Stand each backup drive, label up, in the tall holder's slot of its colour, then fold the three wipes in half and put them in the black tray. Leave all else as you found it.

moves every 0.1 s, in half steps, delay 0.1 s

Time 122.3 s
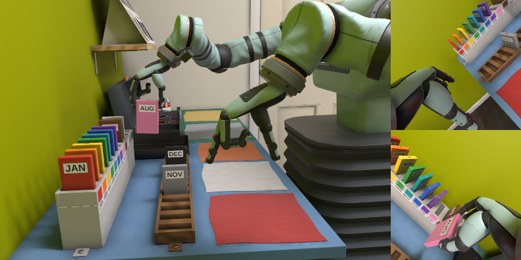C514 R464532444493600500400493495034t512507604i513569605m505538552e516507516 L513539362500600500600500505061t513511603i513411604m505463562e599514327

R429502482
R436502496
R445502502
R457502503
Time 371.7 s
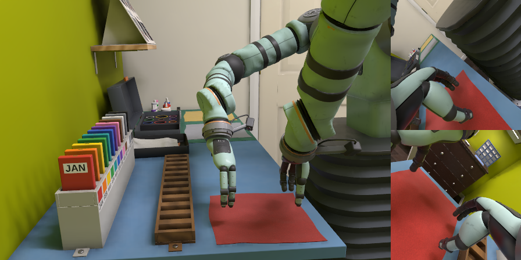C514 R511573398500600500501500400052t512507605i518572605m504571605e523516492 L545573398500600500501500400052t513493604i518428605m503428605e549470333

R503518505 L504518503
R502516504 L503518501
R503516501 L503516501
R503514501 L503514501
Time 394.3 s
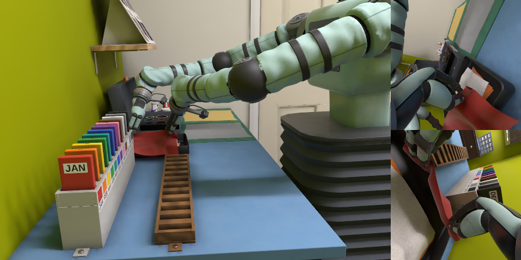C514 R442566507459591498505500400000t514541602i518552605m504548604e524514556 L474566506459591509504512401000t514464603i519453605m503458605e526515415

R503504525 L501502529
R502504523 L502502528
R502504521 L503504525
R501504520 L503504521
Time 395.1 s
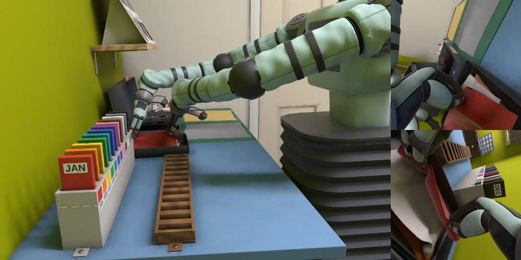C514 R441569517459591498505500400000t514541602i518552605m504548604e525516558 L474570517459591509504512401000t514464603i519453605m503458605e528516429

R503504510 L503504510
R503500505
L504496500
hold
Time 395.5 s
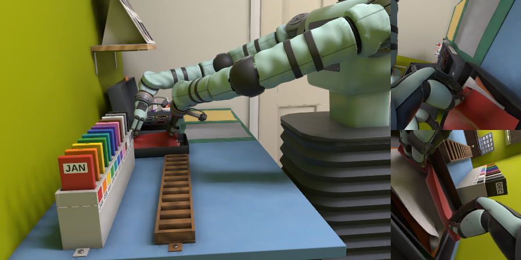C514 R441571520459591498505500400000t514541602i518552605m504548604e525515558 L473571520459591509504512401000t514464603i519453605m503458605e529515433

hold
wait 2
L505496496
R505494496 L506494495
hold
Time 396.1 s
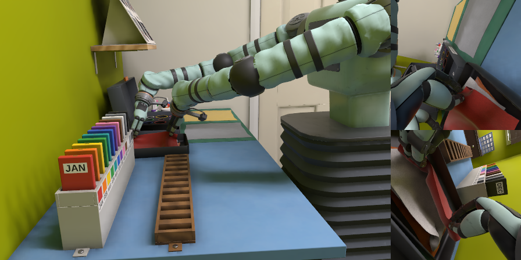C514 R441571520459591498505500400000t514541602i518552605m504548604e525515558 L473571520459591509504512401000t514464603i519453605m503458605e529515433

hold
L503496496
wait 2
R504500503 L505500502
R504504507 L505504506
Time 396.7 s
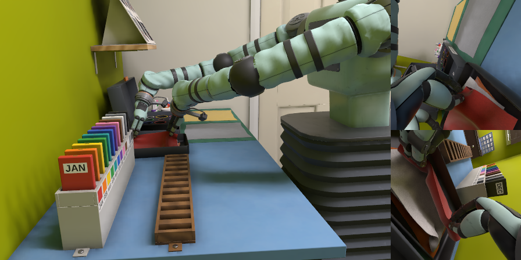C514 R441570519459591498505500400000t514541602i518552605m504548604e525515558 L473571520459591509504512401000t514464603i519453605m503458605e528515432

R503506510 L504506509
R502506508 L504506507
R503506505 L505506506e504496518
R504506505 L505506506e504494518
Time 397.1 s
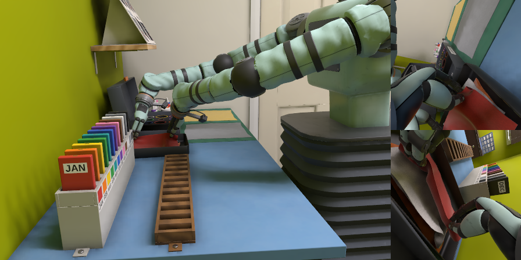C514 R441572522459591498505500400000t514541602i518552605m504548604e525516558 L474573522459591509504512401000t514464603i519453605m503458605e530516436

R504506505 L502506504e506498517
R504506503 L504506503e505500515
R503506501 L505504502e506500513
R504504498 L504504500e505500511
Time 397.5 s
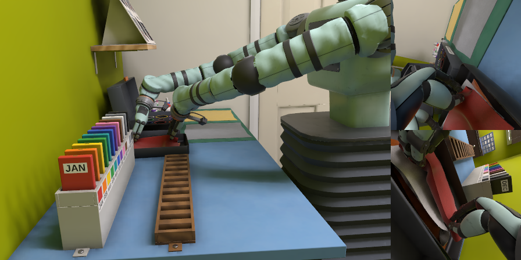C514 R441574523459591498505500400000t514541602i518552605m504548604e525517557 L474575523459591509504512401000t514464603i519453605m503458605e530515439

R504504498 L505504497e505500511
R504504500 L505504497e504502509
R504500498
R504498498
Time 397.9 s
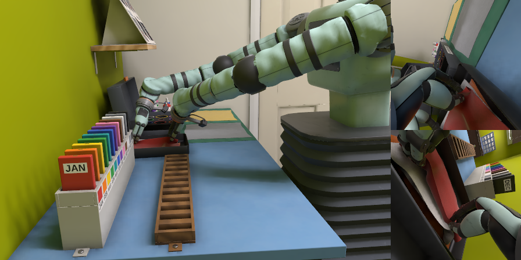C514 R441577523459591498505500400000t514541602i518552605m504548604e525518556 L474577524459591509504512401000t514464603i519453605m503458605e531515440

L503496496
hold
hold
hold
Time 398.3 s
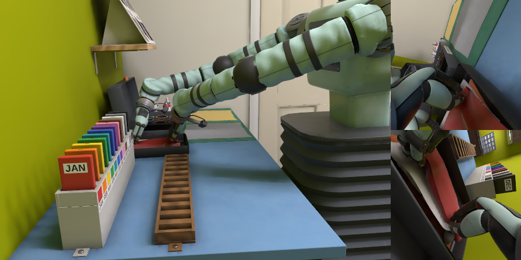C514 R441577523459591498505500400000t514541602i518552605m504548604e525518556 L474577524459591509504512401000t514464603i519453605m503458605e531515441

hold
Rt501509496i499491497m500497499 Lt501488495i498510496m501504498
Rt500499500i500495499m500501500 Lt500497498i498503498m501498499
Rt499487502i500501500m500505500 Lt499508501i499495500m500490500
Rt499483503i500502501m500506501 Lt499512502i499493501m500488501
Rt499483502i500504501m500506501 Lt499513502i500492501m500489501
Rt499491501m500503501 Lt499508502i500495501m500495501
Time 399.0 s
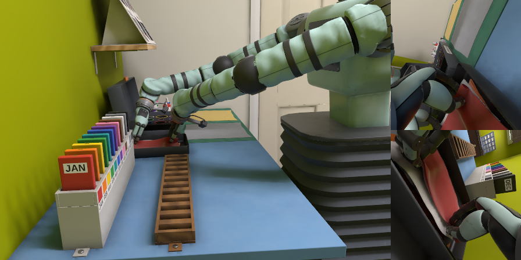C514 R441577523459591498505500400011t513529604i518553605m504553605e525518556 L473577524459591509504512401011t513471604i518448605m503448605e531515441

Ri500501500 Lt500503500i500499500
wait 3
Rt500501500
hold
hold
R504490500 L504490500
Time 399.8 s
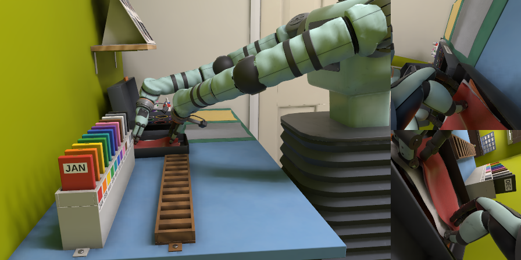C514 R441577523459591498505500400018t513524604i518555605m504555605e525518556 L473577524459591509504512401018t513476604i518446605m503445606e531515441

R504486503 L505484502
R504482503 L505480502
R504480503 L504480500
R504480503 L504478500
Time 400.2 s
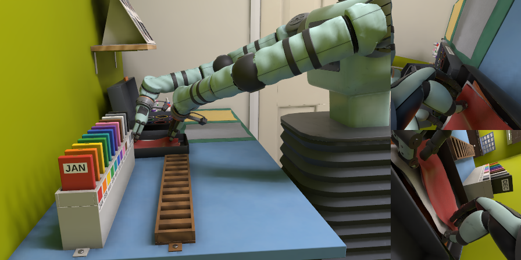C514 R441575524459591498505500400018t513524604i518555605m504555605e525517557 L474575524459591509504512401018t513476604i518446605m503445606e531514441

R504478503 L505478502
R505476502 L505476502
R505476502 L506476499
R506476499 L505476497
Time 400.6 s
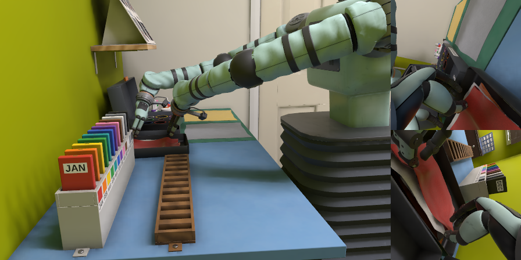C514 R441571525459591498504500400018t513524604i518555605m504555605e526516560 L474571525459591509504512401018t513476604i518446605m503445606e530511440

R507476496 L507476496
R509478496499500498500 L508476494501500497500
R510480493500500496500 L507478492
R508484494 L506486495
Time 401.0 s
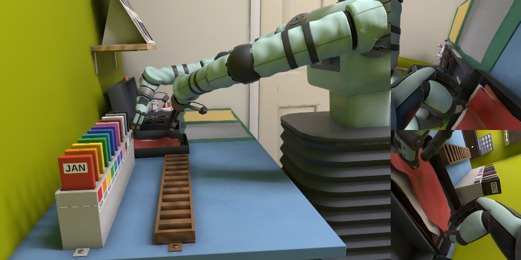C514 R442566525460592498504500400018t513524604i518555605m504555605e527514562 L474566525460591509505512401018t513476604i518446605m503445606e528508438

R505492497
hold
hold
R509492496t500497500i500503500m500503500 L512490492499500498500t500503501i500497500m500497500
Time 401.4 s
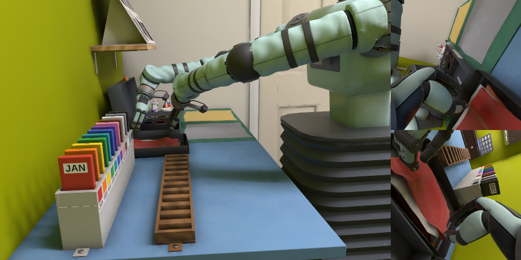C514 R443565524461592498504500400018t513524604i518555605m504555605e527513563 L474566525460591509504512401018t513476604i518446605m503445606e527507437

R517488494t500491500i500509500m500508500 L519486489t500509501i500491500m500492500
R522486491499500498500t500486500i500514500m500513500 L525484483497502499500t500514500i500486500m500486500
R527486491t500483500i500517500m500517500 L530484479496502497500t500517500i500483500m500483500
R533484490500500496500t500481500i500518500m500518500 L535484472497500495500t500518500i500482500m500482500
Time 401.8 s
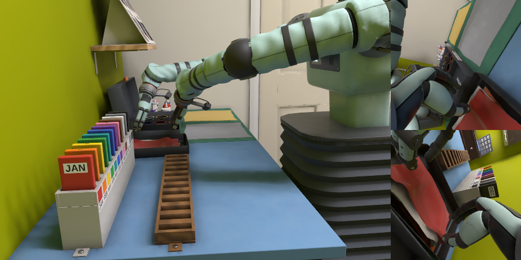C514 R446564523462592498504500400037t512515604i518565606m504564606e528513566 L478563522461592508504510401038t513486605i518435606m503435606e525505433

R540484491t500481500i500518500m500519500e512488530 L541484466497500495500t500519500i500482500m500482500
R548484490499500494500t500483499m500517500 L549482458498500492500t500517498i500486499m500484499e492504444
R555482489500500491500i500509498 L554480451497502488500i500490498m500489499e498520436
R560480486500498491500 L558480445497502488500e503526434
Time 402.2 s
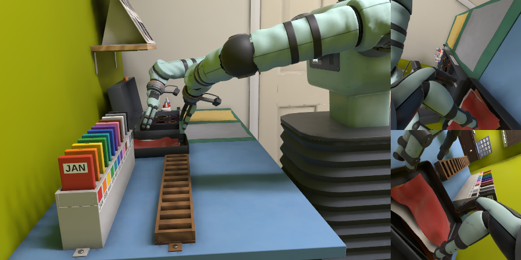C514 R455561521465594498504500400081t512493604i518586605m504587606e532511574 L487560514466594506505509400081t513507604i518414605m503414606e523503422

R563482487500498491500i500503499 L559480442497502488500e508528434
R562482490500500491500 L558480441497500488500e511530437
R562482490500500491500 L555482440497500488500e513528440
R562480490500500491500 L550482438497502488500e513514440
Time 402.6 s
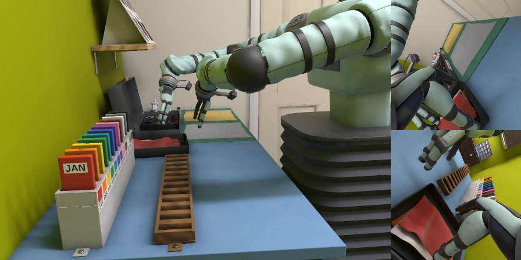C514 R468558519471596499504500400081t512490603i518588605m504590606e537507582 L500556502473596505505506400081t513511603i518413605m503410605e524509407

R562480490500500491500 L548482434497502490500e512498438
R565480488500498491500 L550482429497502490500
R568478489500498491500 L551482426497502488500
R569476491499500489500 L549480423497502488500
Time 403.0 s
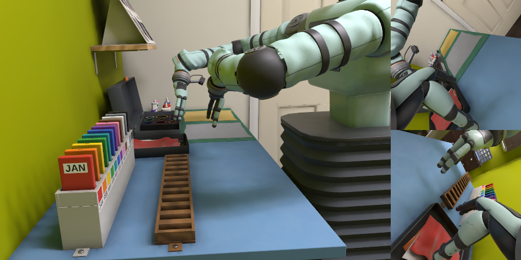C514 R482554517476597499504500400081t512490603i518589604m504590606e543503588 L510553487480598503504504400081t513511603i518412605m503410605e527510392

R569478491501500488500 L548480421495504489500
R569480491502500490500 L547482423496504491500e528476430
R564480491500500491500 L544484425497502490500e532476433
R560480491500500491500 L539486430497502490500
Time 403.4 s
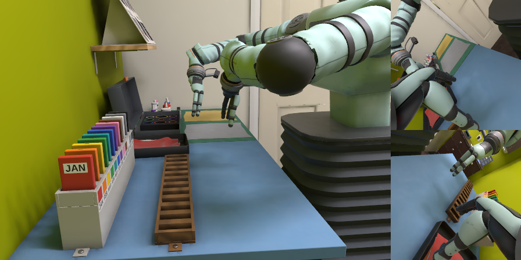C514 R498550515483598500504500400081t512490603i518589604m504590606e548498593 L520549470486599501502502400081t513511603i518412605m503410605e533506376

R554482492500498491500 L535486436497502490500
R546486493498498492500 L531486445
R538488495499500494500 L526490454497502495500
R530490497500500496500 L520492463497502495500
